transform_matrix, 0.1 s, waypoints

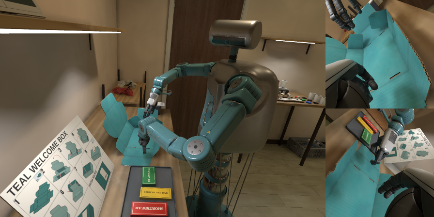R 451 -116 130, 19 0 -98, 24 97 5, 85, tips 15 -3 124, 21 96 126, 5 97 125. L 447 130 42, 8 3 -100, -32 95 0, 31, tips 16 -16 108, 16 -79 110, 6 -44 74. Base. Camera 325 945 611, 4 -93 -38, -99 -7 7
right matrix: -0.952 0.241 0.190 0.451 0.245 0.969 0.000 -0.116 -0.185 0.047 -0.982 0.130; gripper: 0.085; thumb: 0.015 -0.003 0.124; index: 0.021 0.096 0.126; middle: 0.005 0.097 0.125
left matrix: -0.945 -0.317 0.078 0.447 -0.316 0.949 0.025 0.130 -0.082 -0.001 -0.997 0.042; gripper: 0.031; thumb: 0.016 -0.016 0.108; index: 0.016 -0.079 0.110; middle: 0.006 -0.044 0.074
base: 0.000 0.000 0.000

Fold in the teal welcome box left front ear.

right matrix: -0.930 0.333 0.156 0.471 0.328 0.943 -0.057 -0.086 -0.166 -0.002 -0.986 0.049; gripper: 0.083; index: 0.021 0.095 0.125; middle: 0.005 0.096 0.125
left matrix: -0.960 -0.278 0.020 0.422 -0.278 0.961 0.009 0.192 -0.022 0.003 -1.000 0.034; gripper: 0.024; thumb: 0.017 -0.022 0.106; index: 0.017 -0.072 0.107; middle: 0.006 -0.044 0.071
